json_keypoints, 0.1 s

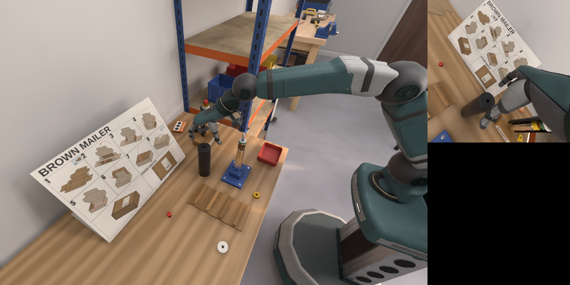R 725 142 975, 1 1 -100, 98 18 1, 58, tips 15 -6 124, 15 91 124, 6 44 75. Base. Camera 526 598 1440, 24 -68 -70, -93 -36 3
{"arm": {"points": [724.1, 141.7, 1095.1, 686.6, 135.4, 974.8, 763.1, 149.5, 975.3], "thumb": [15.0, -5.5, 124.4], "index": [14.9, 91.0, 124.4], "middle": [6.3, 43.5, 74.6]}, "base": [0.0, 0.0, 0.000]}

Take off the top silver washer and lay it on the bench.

{"arm": {"points": [712.0, 143.3, 1113.0, 681.1, 140.2, 992.6, 744.6, 151.2, 993.3], "thumb": [15.0, 3.1, 124.3], "index": [15.4, 79.8, 110.3], "middle": [6.4, 43.5, 74.7]}, "base": [0.1, 0.0, 0.000]}
